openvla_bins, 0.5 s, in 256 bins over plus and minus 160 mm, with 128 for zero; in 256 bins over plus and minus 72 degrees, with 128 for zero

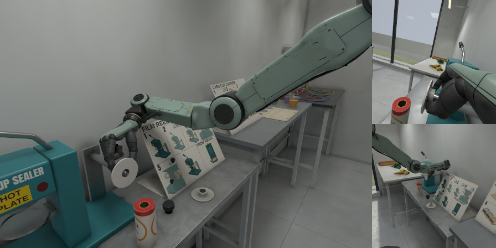R -190 134 652, 15 96 -24, -62 -10 -78, 18, tips 20 30 148, 21 81 150, 8 54 76, -14 51 67. Base. Camera 1297, -1 -95 -32

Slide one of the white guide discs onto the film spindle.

116 125 137 132 128 135 7 128 128 129 128 128 128 128 128 128 128 128 128 128 128 128
